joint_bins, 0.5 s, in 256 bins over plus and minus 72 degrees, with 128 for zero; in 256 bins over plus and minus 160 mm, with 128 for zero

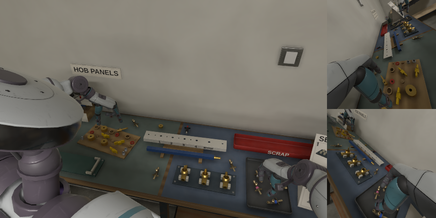R joints 111 66 -118 100 113 -26 -30, 689 -323 98, 3 12 -99, 70 70 11, 28, tips 21 24 153, 22 91 155, 9 54 93. L joints 50 72 -40 94 97 -55 -39, 653 478 100, 0 0 -100, -69 73 0, 62, tips 24 -3 156, 24 -116 157, 8 -54 115. Torso joints 524. Base. Camera -62 -386 954, 66 47 -59, 56 -83 -3

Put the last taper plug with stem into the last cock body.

128 128 128 128 128 128 128 59 128 128 128 128 128 128 128 128 128 128 128 128 128 128 128 128 176 127 129 127 128 129 128 128 129 122 128 128 128 128
